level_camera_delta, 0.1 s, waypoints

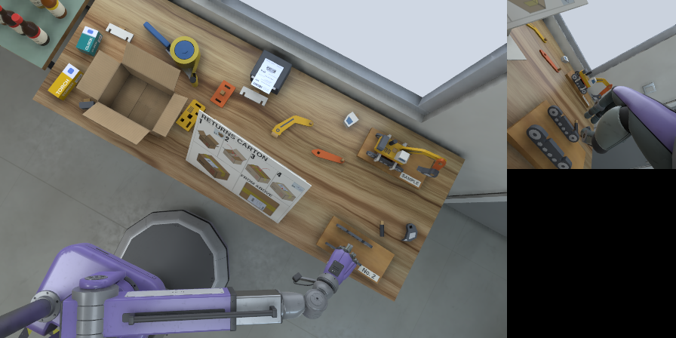R 301 1249 -148, 45 89 9, 41 -30 86, 17, tips 15 31 122, 23 64 123, 6 63 123, -8 31 78, -18 32 70. Base. Camera 1416, 1 99 10, 100 -1 0

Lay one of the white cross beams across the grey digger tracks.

R489480507502501491501t500500500i500500500m500500500r500500499l501500500 B500500500
